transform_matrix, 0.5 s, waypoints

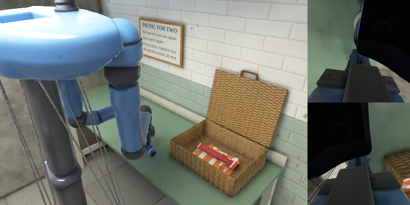R 370 25 909, 1 0 -100, 99 -16 1, 16. L 389 144 909, 0 1 -100, -99 15 0, 17. Base. Camera -347 -819 1772, 60 65 -47, 72 -69 -3
right matrix: 0.155 0.988 0.007 0.370 0.988 -0.155 0.004 0.025 0.005 0.006 -1.000 0.909; gripper: 0.016
left matrix: -0.150 -0.989 0.000 0.389 -0.989 0.150 0.008 0.144 -0.008 0.001 -1.000 0.909; gripper: 0.017
base: 0.000 0.000 0.000

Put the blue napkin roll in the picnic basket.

right matrix: 0.157 0.988 0.006 0.369 0.988 -0.157 0.005 0.026 0.006 0.005 -1.000 0.912; gripper: 0.010
left matrix: -0.150 -0.989 0.001 0.389 -0.989 0.150 0.006 0.145 -0.007 0.000 -1.000 0.911; gripper: 0.014
